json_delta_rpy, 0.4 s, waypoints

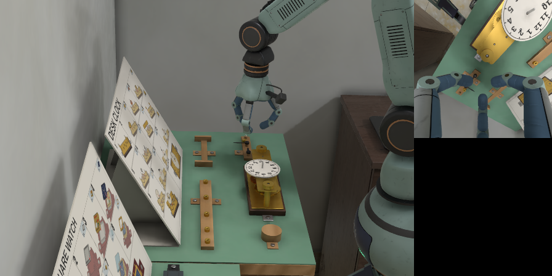R 304 -159 907, 0 1 -100, 99 16 0, 34, tips 0 -28 133, 21 12 133, -21 12 133. Base. Camera 470 1387 1687, -3 -89 -46, -100 2 4

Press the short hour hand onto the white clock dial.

{"arm": {"position": {"x": 5.3, "y": -44.1, "z": -44.0}, "rotation": {"roll": -0.7, "pitch": 0.0, "yaw": 4.6}, "grip": 0.16, "thumb": {"thumb_x": 0.0, "thumb_y": 7.8, "thumb_z": 0.0}, "index": {"index_x": -5.0, "index_y": -3.0, "index_z": 0.0}, "middle": {"middle_x": 5.0, "middle_y": -2.0, "middle_z": 0.0}}, "base": {"forward": 0.0, "left": 0.1, "turn_left": 0.0}}
